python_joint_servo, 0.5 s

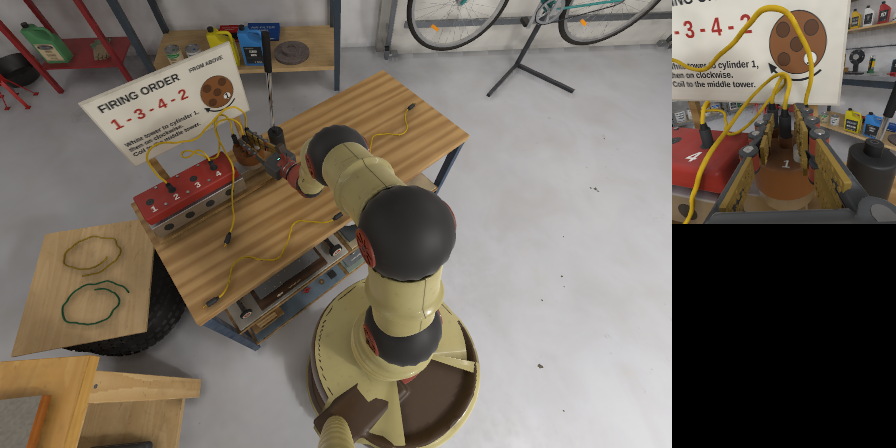R joints 16 20 83 52 150 68 12, 787 -76 177, 98 21 0, 21 -98 1, 26. Torso joints 263. Base. Camera 31 150 956, 37 -30 -88, -62 -79 0
arm.servo_j([0.271, 0.344, 1.442, 0.915, 2.619, 1.187, 0.201])
arm.gripper.move(0.026)
torso.move(0.263)
base.move(0.000, 0.000, 0.000)

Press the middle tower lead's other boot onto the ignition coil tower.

arm.servo_j([0.357, 0.164, 1.467, 1.040, 2.282, 1.144, -0.007])
